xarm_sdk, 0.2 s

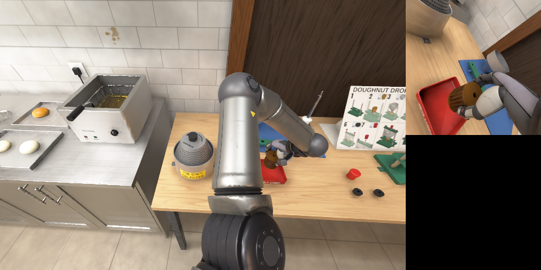R 49 -572 103, 0 1 -100, 72 -69 0, 47, tips 13 9 105, 20 69 105, 6 69 105, -8 36 47. Base. Head -61 45. Camera 89 -74 647, 35 -62 -71, -87 -49 0
arm.set_servo_cartesian([48.9, -571.7, 103.3, -179.8, -0.2, 46.3])
arm.set_gripper_position(496)
arm.move_thumb(12.8, 9.3, 104.6)
arm.move_index(20.3, 69.0, 105.3)
arm.move_middle(5.6, 68.9, 105.4)
arm.move_ring(-8.3, 35.6, 47.3)
base.move(0.0, 0.0, 0.0)
head.move(-60.7, 44.9)

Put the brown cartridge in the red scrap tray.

arm.set_servo_cartesian([45.1, -571.6, 100.6, -179.8, -0.1, 46.3])
arm.set_gripper_position(338)
arm.move_thumb(13.2, 25.6, 102.6)
arm.move_index(19.6, 61.2, 104.5)
arm.move_middle(5.4, 59.8, 103.9)
arm.move_ring(-8.3, 35.6, 47.2)
base.move(-0.2, 0.1, 0.0)
